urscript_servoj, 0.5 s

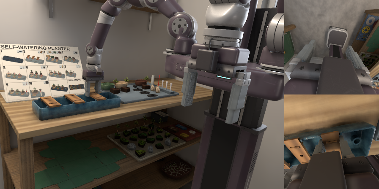R joints 63 49 30 80 1 22 26, 247 -562 64, 0 0 -100, -100 0 0, 45. L joints -4 14 20 117 0 30 4, 378 167 251, 0 0 -100, 0 -100 0, 94. Torso joints 842. Base. Camera 753 381 380, -64 -72 -27, -76 64 10
servoj([1.1079, 0.8532, 0.5188, 1.3880, 0.0088, 0.3780, 0.4548]) # right
rq_move(132) # right
servoj([-0.0631, 0.2382, 0.3440, 2.0414, -0.0003, 0.5177, 0.0630]) # left
rq_move(0) # left
set_torso([0.842])
set_base([0.000, 0.000, 0.0000])

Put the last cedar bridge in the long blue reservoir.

servoj([1.1072, 0.8606, 0.5182, 1.3824, 0.0056, 0.3771, 0.4669]) # right
rq_move(91) # right
servoj([-0.0641, 0.2383, 0.3440, 2.0413, -0.0010, 0.5180, 0.0648]) # left
set_base([0.000, 0.000, 0.0001])
